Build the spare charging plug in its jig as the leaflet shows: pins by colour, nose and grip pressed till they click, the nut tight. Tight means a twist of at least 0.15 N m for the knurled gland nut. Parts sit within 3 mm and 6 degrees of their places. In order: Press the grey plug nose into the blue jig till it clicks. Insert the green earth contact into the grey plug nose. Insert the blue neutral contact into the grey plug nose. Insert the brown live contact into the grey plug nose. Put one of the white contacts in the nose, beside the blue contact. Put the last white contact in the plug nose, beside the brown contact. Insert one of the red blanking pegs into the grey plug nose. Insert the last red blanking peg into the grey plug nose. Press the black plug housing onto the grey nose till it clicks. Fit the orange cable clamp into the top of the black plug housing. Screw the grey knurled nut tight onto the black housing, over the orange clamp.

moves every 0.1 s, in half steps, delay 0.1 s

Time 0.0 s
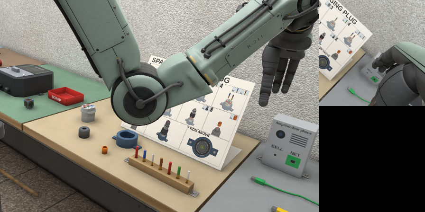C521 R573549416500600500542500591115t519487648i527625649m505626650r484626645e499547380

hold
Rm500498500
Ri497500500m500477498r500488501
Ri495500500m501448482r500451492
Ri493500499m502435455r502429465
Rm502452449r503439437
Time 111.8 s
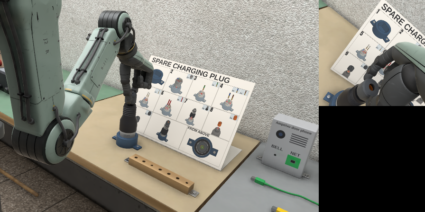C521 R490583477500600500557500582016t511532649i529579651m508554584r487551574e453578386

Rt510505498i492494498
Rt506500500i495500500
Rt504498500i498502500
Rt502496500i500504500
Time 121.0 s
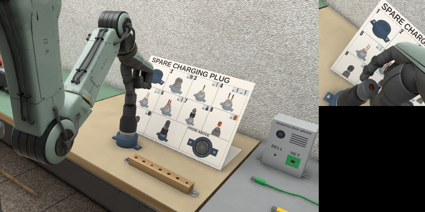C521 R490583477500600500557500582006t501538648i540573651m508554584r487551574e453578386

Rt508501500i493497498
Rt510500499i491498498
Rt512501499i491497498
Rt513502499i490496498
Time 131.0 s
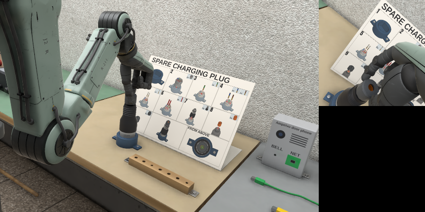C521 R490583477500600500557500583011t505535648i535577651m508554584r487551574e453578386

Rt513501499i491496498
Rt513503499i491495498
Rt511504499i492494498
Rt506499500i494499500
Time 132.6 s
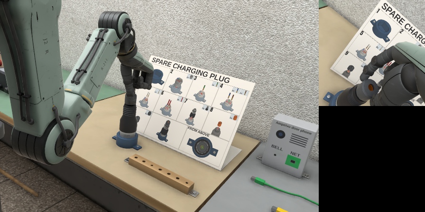C521 R490583477500600500557500582005t500539648i540573651m508554584r487551574e453578386

Rt508501500i494496498
Rt510500499i493497498
Rt511500499i491498498
Rt513501499i490497498
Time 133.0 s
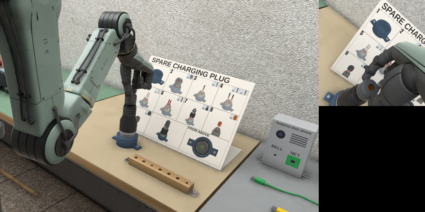C521 R490583477500600500557500582012t506534648i534578651m508554584r487551574e453578386

Rt513502499i490496498
Rt512504499i492494498
Rt509505499i494493499
Rt504499500i496500500
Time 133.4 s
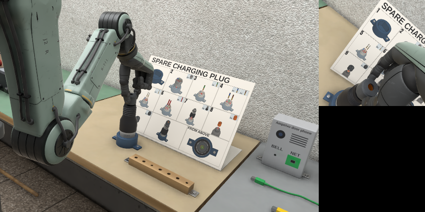C521 R490584477500600500557500582019t518529649i522581650m508554584r487551574e453578386

Rt502496500i498503500
R498500501i501504499
Rt494498500i507502500
Rt485502500i514497500
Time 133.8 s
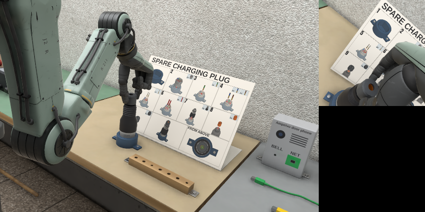C521 R490584477500600500557500582024t519526649i522584650m508554584r487551574e453578386

Rt480508500i518492500
Rt483510500i515490500
Rt492510499i507491499
Rt502509499i500492499
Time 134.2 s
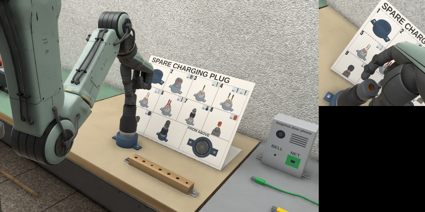C521 R490584477500600500557500582010t497535649i542575650m508554584r487551574e453578386

Rt506509499i495492498
Rt507504500i495494499
Ri495495499
Rt507501500i494496499
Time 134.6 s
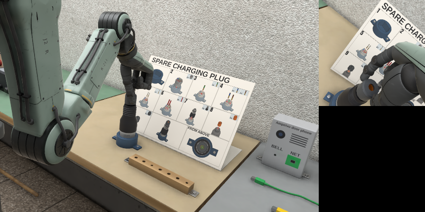C521 R490584477500600500557500582006t501538648i539573650m508554584r487551574e453578386

Rt509501500i493497498
Rt511500499i492498498
Rt513501499i491497498
Rt513502499i490496498
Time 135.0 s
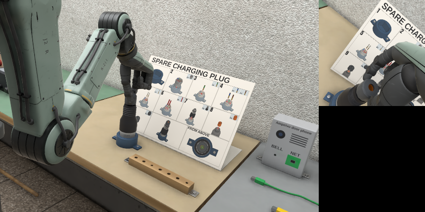C521 R490584477500600500557500582014t508533648i532578650m508554584r487551574e453578386

Rt513503499i491495498
Rt511505499i493494498
Rt506500500i496500500
Rt503497500i498502500
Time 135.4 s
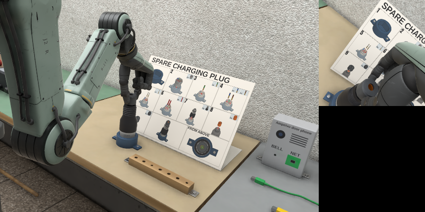C521 R490584477500600500557500582019t519529649i521581650m508554584r487551574e453578385

Rt501496500i499504500
Rt497497500i504502500
Rt489500500i511499500
Rt482506500i518494500
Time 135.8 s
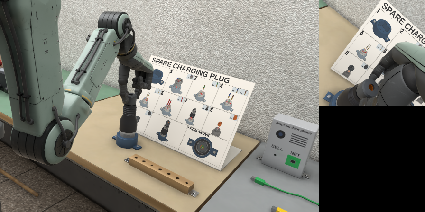C521 R490584477500600500557500582024t516526649i525584650m508554584r487551574e453578386

Rt481510500i517490500
Rt488511500i510490500
Rt498510499i502491499
Rt505509499i496492498
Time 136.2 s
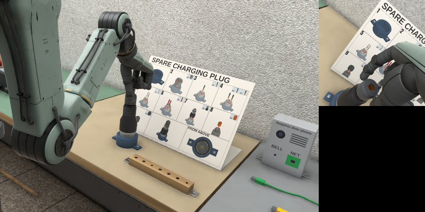C521 R490584477500600500557500582008t498537649i542573651m508554584r487551574e453578386

Rt507507499i495493498
Rt506503500i495495499
Rt507502501i495496499
Rt508501500i493497498
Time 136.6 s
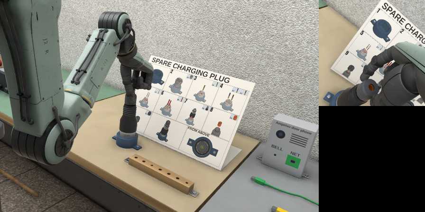C521 R490584477500600500557500582006t501538648i539574651m508554584r487551574e453578386

Rt510500500i492497498
Rt512500499i490498498
Rt513501499i490497498
Rt513503499i491496498
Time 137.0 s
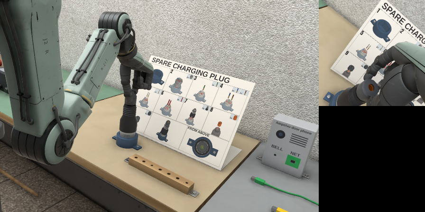C521 R490584477500600500557500582015t509532648i529579650m508554584r487551574e453578386

Rt511504499i492494498
Rt509506499
Rt505498500i497501500
Rt502496500i499504500
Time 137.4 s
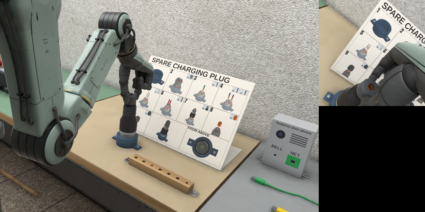C521 R490584477500600500557500582019t519529649i521581650m508554584r487551574e453578385

Rt499496500i501503500
Rt492498500i508501500
Rt484503500i516496500
Rt481509500i519491500
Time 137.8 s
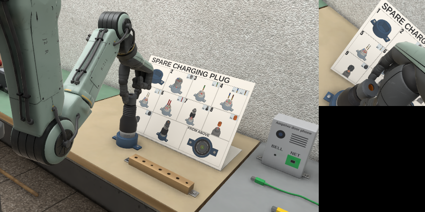C521 R490584477500600500557500582023t512526649i529583650m508554584r487551574e453578386

Rt486511500i514490500
Rt494510499i505491499
Rt502509499i498492499
Rt506508500i495492499
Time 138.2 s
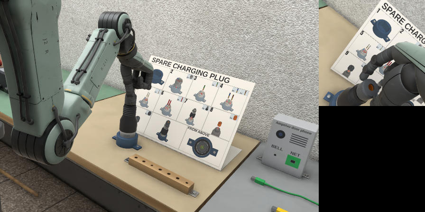C521 R490584477500600500557500582006t499538648i542573650m508554584r487551574e453578386

Rt506504500i495494499
Rt507503500i495495498
Rt508502500i494497498
Rt509501500i492498498
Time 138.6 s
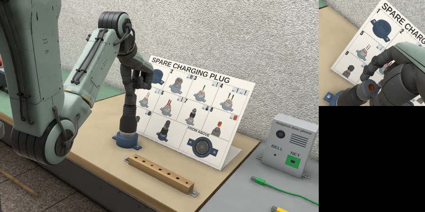C521 R490584477500600500557500582007t502537648i539574650m508554584r487551574e453578386

Rt511500499i491498498
Rt512501499i490497498
Rt513502499i490496498
Rt512504499i491495499
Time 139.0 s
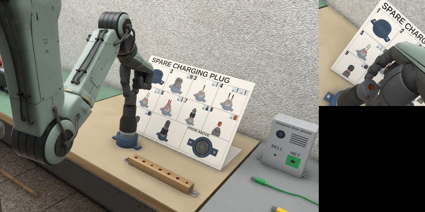C521 R490584477500600500557500582017t511531648i528580650m508554584r487551574e453578386

Rt510505499i493494499
Rt505499500i496500500
Rt503496500i499502500
Rt501496500i501503500
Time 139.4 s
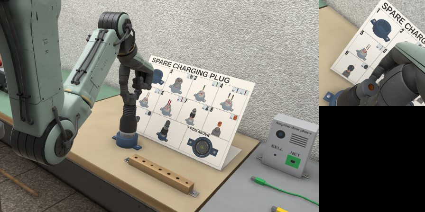C521 R490584477500600500557500582021t519528649i520582651m508554584r487551574e453578386

Rt495497500i505502500
Rt487502500i513499500
Rt481507500i518493500
Rt482511499i517490499
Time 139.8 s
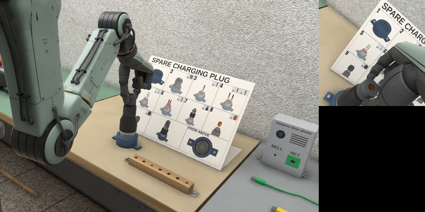C521 R490584477500600500557500582021t508528649i533582651m508554584r487551574e453578386

Rt491510499i509490499
Rt499509500i500492499
Rt505508500i495492499
Rt507505500
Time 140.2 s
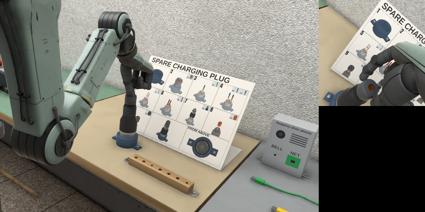C521 R490584477500600500557500582005t499538649i541573650m508554584r487551574e453578386

Ri495495499
Rt507502500i495496499
Rt508501500i493497498
Rt511500500i492498498
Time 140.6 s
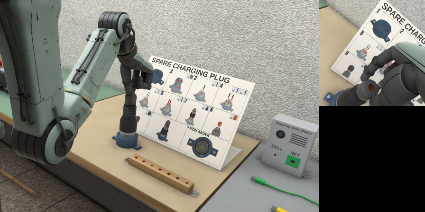C521 R490584477500600500557500582009t502536648i538575651m508554584r487551574e453578386

Rt512501499i490498498
Rt513502499i490497498
Rt512503499i490495498
Rt511505499i493494499
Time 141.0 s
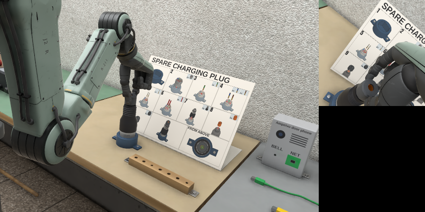C521 R490584477500600500557500582018t514530649i526580650m508554584r487551574e453578386

Rt506500500i495499500
Rt504498500i498501500
Rt501496499i499504499
Rt498497499i502503499
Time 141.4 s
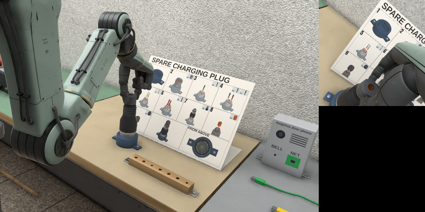C521 R490584477500600500557500582021t520527649i521583650m508554584r487551574e453578386

R500500500t490499500i509500500
Rt483505500i517495500
Rt481510500i519490500
Rt487511500i512490500
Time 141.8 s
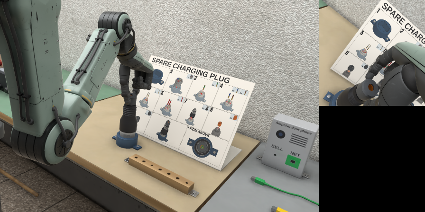C521 R490584477500600500557500582018t503530648i537580650m508554584r487551574e453578386

Rt496509500i503491500
Rt504509500i497492499
Rt507508500i495492499
Rt506504500i495494498
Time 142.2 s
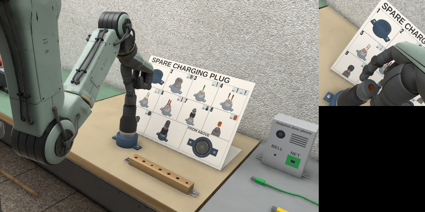C521 R490584477500600500557500582005t500539649i541573651m508554584r487551574e453578386

Rt506502500i494495498
Rt508501500i494497498
Rt510500499i492497498
Rt512500499i491498498
